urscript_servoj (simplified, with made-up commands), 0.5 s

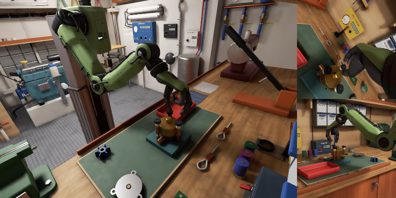R joints 37 11 91 -86 -11, 651 -273 1057, 6 -27 -96, 100 5 5, 28, tips 15 25 124, 24 69 125, 6 69 125, -10 40 66. Torso joints 802. Camera 772 -700 1347, -41 77 -48, 90 44 -6
servoj([0.6390, 0.1906, 1.5807, -1.5009, -0.1884])
rq_move(180)
set_thumb([0.015, 0.025, 0.124])
set_index([0.024, 0.069, 0.125])
set_middle([0.006, 0.069, 0.125])
set_ring([-0.010, 0.040, 0.066])
set_torso([0.802])

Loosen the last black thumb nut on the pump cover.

servoj([0.5947, 0.1694, 1.6757, -1.6298, 0.1635])
set_middle([0.007, 0.069, 0.125])
